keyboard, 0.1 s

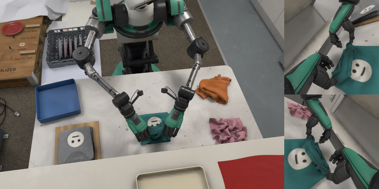R 17 1021 415, 8 99 -9, 69 -12 -72, 35, tips 15 22 124, 21 72 126, 4 72 125, -13 72 122, -28 74 110. L 148 1024 437, -5 99 -10, 48 11 87, 35, tips 15 -22 124, 21 -72 125, 4 -72 125, -12 -72 121, -27 -74 109. Base. Camera 1093, 1 85 53, 100 -2 0

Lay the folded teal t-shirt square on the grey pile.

R> a4 r4 w2 e1 L> d4 r5 w2 k1 q1 x1
